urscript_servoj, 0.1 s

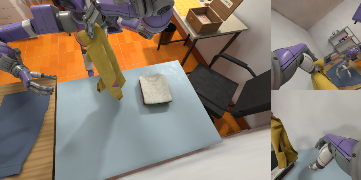R joints 71 87 -32 124 118 -17 30, 504 -181 225, 16 88 -45, 95 -2 30, 63, tips 15 8 124, 21 86 125, 4 86 126, -12 87 122. L joints 139 30 -42 59 129 -81 -32, 539 74 500, 6 -69 -72, -7 72 -69, 4, tips 16 -33 125, 21 -52 126, 3 -52 126, -12 -47 122. Torso joints 291. Base. Camera 908 109 758, -46 15 -88, 25 97 4
servoj([1.2309, 1.5110, -0.5517, 2.1711, 2.0657, -0.3017, 0.5241]) # right
rq_move(86) # right
set_thumb([0.015, 0.008, 0.124]) # right
set_index([0.021, 0.086, 0.125]) # right
set_middle([0.004, 0.086, 0.126]) # right
set_ring([-0.012, 0.087, 0.122]) # right
servoj([2.4270, 0.5238, -0.7339, 1.0283, 2.2461, -1.4144, -0.5618]) # left
rq_move(244) # left
set_thumb([0.016, -0.033, 0.125]) # left
set_index([0.021, -0.052, 0.126]) # left
set_middle([0.003, -0.052, 0.126]) # left
set_ring([-0.012, -0.047, 0.122]) # left
set_torso([0.291])
set_base([0.000, 0.000, 0.0000])

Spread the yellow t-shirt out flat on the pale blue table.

servoj([1.2446, 1.4991, -0.5853, 2.1833, 1.9768, -0.2772, 0.6869]) # right
rq_move(89) # right
set_middle([0.004, 0.086, 0.125]) # right
servoj([2.4553, 0.4656, -0.7232, 0.8889, 2.2764, -1.5212, -0.6378]) # left
rq_move(255) # left
set_thumb([0.016, -0.048, 0.121]) # left
set_index([0.020, -0.042, 0.122]) # left
set_middle([0.004, -0.048, 0.124]) # left
set_ring([-0.013, -0.047, 0.122]) # left
